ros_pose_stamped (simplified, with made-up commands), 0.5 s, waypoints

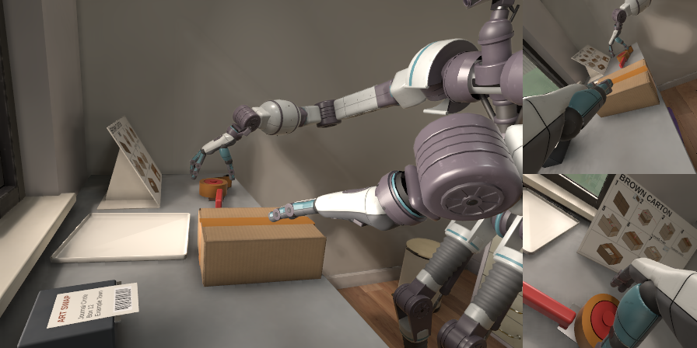R 755 -505 861, 0 0 -100, 98 -21 0, 119, tips 22 -14 151, 30 130 153, 6 130 154. L 711 276 922, 6 -16 -98, -33 93 -17, 35, tips 72 -128 92, 38 -177 120, 6 -190 126. Base. Camera 972 653 1177, -32 -91 -25, -95 32 7
right_pose: {position: {x: 0.7552, y: -0.5053, z: 0.8607}, orientation: {x: 0.778, y: 0.628, z: -0.001, w: 0.001}}
right_gripper: {position: 0.1190}
right_thumb: {thumb_x: 0.0218, thumb_y: -0.0135, thumb_z: 0.1514}
right_index: {index_x: 0.0303, index_y: 0.1301, index_z: 0.1534}
right_middle: {middle_x: 0.0060, middle_y: 0.1303, middle_z: 0.1543}
left_pose: {position: {x: 0.7114, y: 0.2759, z: 0.9222}, orientation: {x: -0.170, y: 0.982, z: -0.085, w: 0.017}}
left_gripper: {position: 0.0354}
left_thumb: {thumb_x: 0.0724, thumb_y: -0.1277, thumb_z: 0.0915}
left_index: {index_x: 0.0376, index_y: -0.1772, index_z: 0.1196}
left_middle: {middle_x: 0.0063, middle_y: -0.1898, middle_z: 0.1256}
base: {forward: 0.0000, left: 0.0000, turn_left: 0.000}

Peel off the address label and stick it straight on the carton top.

right_pose: {position: {x: 0.7569, y: -0.5069, z: 0.8696}, orientation: {x: 0.776, y: 0.631, z: -0.004, w: 0.004}}
right_thumb: {thumb_x: 0.0217, thumb_y: -0.0135, thumb_z: 0.1513}
right_index: {index_x: 0.0302, index_y: 0.1297, index_z: 0.1539}
right_middle: {middle_x: 0.0056, middle_y: 0.1300, middle_z: 0.1547}
left_pose: {position: {x: 0.7116, y: 0.2758, z: 0.9220}, orientation: {x: -0.170, y: 0.982, z: -0.085, w: 0.017}}
left_gripper: {position: 0.0350}
left_thumb: {thumb_x: 0.0717, thumb_y: -0.1282, thumb_z: 0.0916}
left_index: {index_x: 0.0377, index_y: -0.1772, index_z: 0.1196}
left_middle: {middle_x: 0.0064, middle_y: -0.1892, middle_z: 0.1257}
base: {forward: -0.0001, left: 0.0000, turn_left: 0.000}
